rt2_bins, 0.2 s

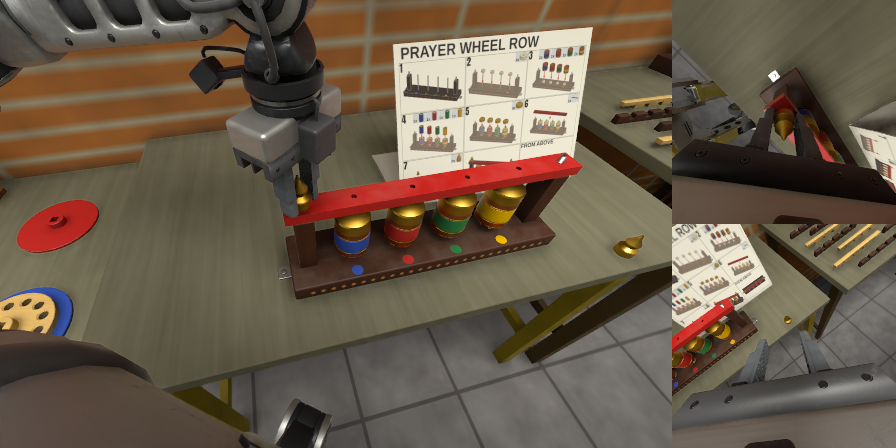R 414 -339 1017, 70 10 -71, 15 -99 0, 43. L 338 170 919, 0 0 -100, 97 -23 0, 28. Base. Head 22 49. Camera 112 29 1168, 61 25 -75, 38 -93 0

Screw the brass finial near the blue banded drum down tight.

0 128 128 128 128 128 128 154 128 128 128 128 128 47 200 128 128 128 128 128
